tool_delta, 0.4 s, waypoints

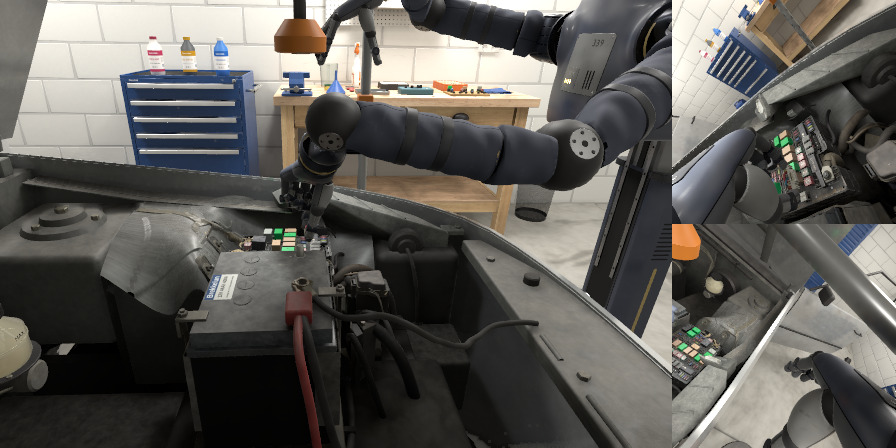R 29 39 931, 0 100 0, -100 0 -5, 96, tips 15 -12 123, 21 106 124, 4 106 125, -13 107 122, -28 104 102. L -44 291 634, -18 98 -3, 21 1 -98, 16, tips 15 -26 124, 16 -68 125, 6 -45 63, -10 -44 56, -22 -42 51. Camera 1173, 1 41 91, 100 -1 0

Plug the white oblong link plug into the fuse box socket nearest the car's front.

R500500500 L547443532503501517485t501485496i502516496m500500500r500501500l500500500
